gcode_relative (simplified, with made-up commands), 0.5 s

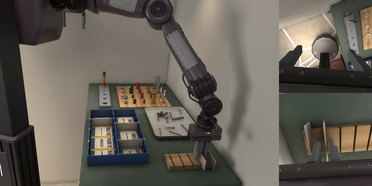R 16 -741 38, 0 0 -100, -39 92 0, 18. L 511 34 396, 0 0 -100, 0 -100 0, 110. Base. Camera -765 -666 571, 90 20 -37, 24 -97 6

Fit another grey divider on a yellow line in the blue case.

T1 G91 G1 X-0.4 Y0.9 Z-4.4 A0.4 B0.2 C0.0 S0.0
T2 G91 G1 X-0.2 Y0.4 Z0.1
